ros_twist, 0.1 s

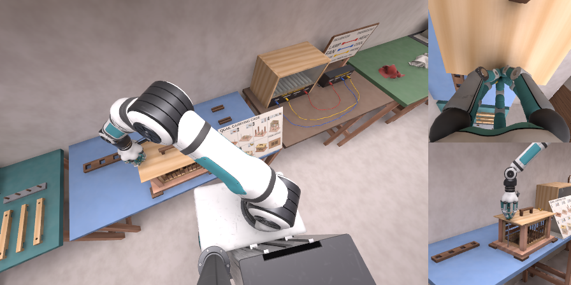R 416 481 233, 0 0 -100, -85 53 0, 8, tips 0 -8 146, 10 -3 147, 7 11 145, -8 12 146, -10 -3 148. Base. Camera 6 175 1004, 49 -10 -87, -19 -98 0

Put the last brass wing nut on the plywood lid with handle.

twist: {linear: {x: 0.000, y: 0.000, z: 0.000}, angular: {x: 0.00, y: 0.00, z: 0.00}}
gripper: {position: 0.000}
thumb: {thumb_x: 0.000, thumb_y: 0.000, thumb_z: 0.000}
index: {index_x: 0.000, index_y: 0.000, index_z: 0.000}
middle: {middle_x: 0.000, middle_y: 0.000, middle_z: 0.000}
ring: {ring_x: 0.000, ring_y: 0.000, ring_z: 0.000}
little: {little_x: 0.000, little_y: 0.000, little_z: 0.000}
cmd_vel: {linear: {x: 0.000, y: 0.000}, angular: {z: 0.00}}
